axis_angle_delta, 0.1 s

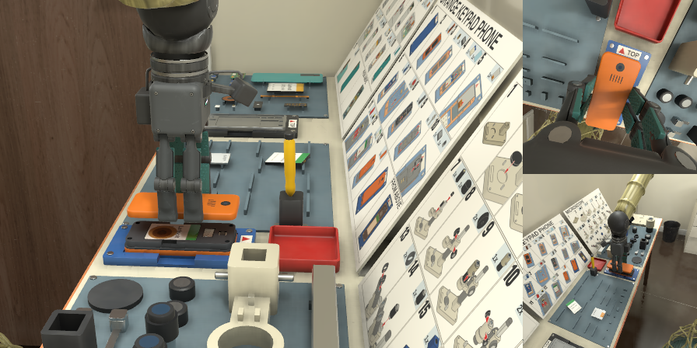R 583 -123 63, -1 0 -100, 0 -100 0, 55. Base. Camera 726 -852 404, -6 92 -39, 100 7 0

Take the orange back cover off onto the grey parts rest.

position: 0.7 2.9 0.3; gripper: 4.5
base: 0.0 0.0 0.0
